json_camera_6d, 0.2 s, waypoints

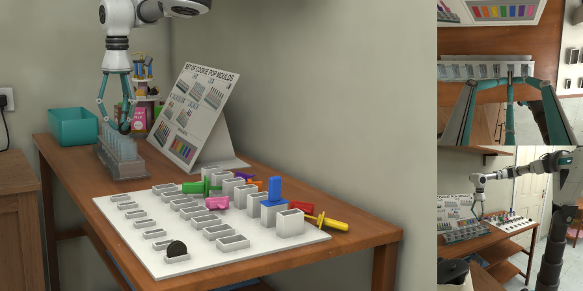R -263 -53 1384, 0 97 25, -13 25 -96, 9, tips 0 -11 199, 10 5 199, -10 5 199. Base. Camera 419, 0 -97 -25
{"arm": {"position": [-0.263, -0.053, 1.384], "rotation": [0.991, 0.036, -0.129, -0.134, 0.246, -0.960], "gripper": 0.009, "thumb": [0.000, -0.011, 0.199], "index": [0.010, 0.005, 0.199], "middle": [-0.010, 0.005, 0.199]}, "base": [0.000, 0.000, 0.000]}

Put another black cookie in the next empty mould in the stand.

{"arm": {"position": [-0.261, -0.048, 1.384], "rotation": [0.990, 0.046, -0.136, -0.144, 0.255, -0.956], "gripper": 0.000, "thumb": [0.000, -0.006, 0.197], "index": [0.003, -0.001, 0.197], "middle": [-0.007, 0.003, 0.198]}, "base": [0.000, 0.000, 0.000]}
